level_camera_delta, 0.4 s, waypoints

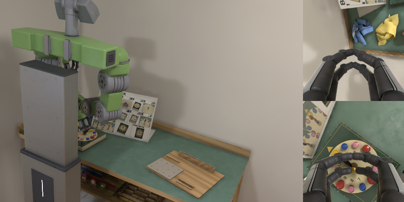R -317 935 1741, 40 91 3, 10 -1 -100, 0, tips 18 -7 129, 18 4 129, -18 11 129, -18 -11 129. L -472 627 2008, 24 85 47, -54 51 -67, 0, tips 19 4 146, 18 -5 145, -18 -5 146, -18 4 146. Base. Camera 1816, 4 37 93, 100 -9 0

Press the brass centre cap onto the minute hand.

R500504500500501500500t500510493i500485489m500484490r500516490 L500500500t500470480i500539471m500539470r500461470 B500500500
